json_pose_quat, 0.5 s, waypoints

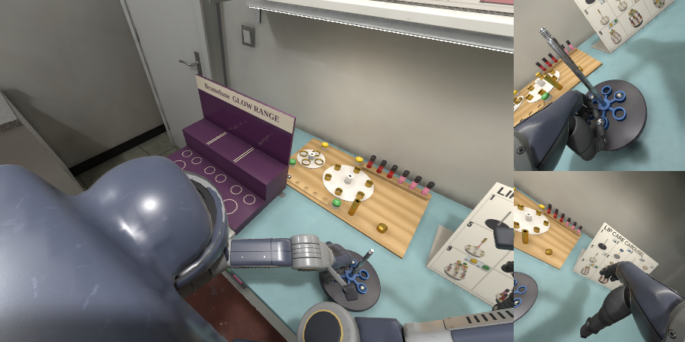R 479 -117 275, 0 0 -100, 100 0 0, 96, tips 15 -12 123, 21 106 124, 4 106 125, -13 107 122, -28 104 102. L 401 94 23, -2 -17 -98, -100 10 0, 5, tips 18 -33 106, 18 -60 108, 7 -45 63, -10 -42 56, -22 -42 51. Base. Head 51 46. Camera 84 64 686, 44 54 -72, 77 -63 0
{"right": {"position": [0.479, -0.117, 0.275], "rotation": [0.000, -0.707, -0.707, 0.002], "gripper": 0.096, "thumb": [0.015, -0.012, 0.123], "index": [0.021, 0.106, 0.124], "middle": [0.004, 0.106, 0.125], "ring": [-0.013, 0.107, 0.122], "little": [-0.028, 0.104, 0.102]}, "left": {"position": [0.401, 0.094, 0.023], "rotation": [0.065, 0.669, -0.738, 0.057], "gripper": 0.005, "thumb": [0.018, -0.033, 0.106], "index": [0.018, -0.060, 0.108], "middle": [0.007, -0.045, 0.063], "ring": [-0.010, -0.042, 0.056], "little": [-0.022, -0.042, 0.051]}, "base": [0.000, 0.000, 0.000], "head": [0.883, 0.797]}

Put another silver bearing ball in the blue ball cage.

{"right": {"position": [0.480, -0.117, 0.275], "rotation": [0.000, -0.707, -0.707, 0.001]}, "left": {"position": [0.402, 0.094, 0.025], "gripper": 0.010, "thumb": [0.018, -0.029, 0.106], "index": [0.018, -0.064, 0.108], "ring": [-0.011, -0.042, 0.057], "little": [-0.021, -0.041, 0.052]}, "base": [0.000, 0.000, 0.001]}
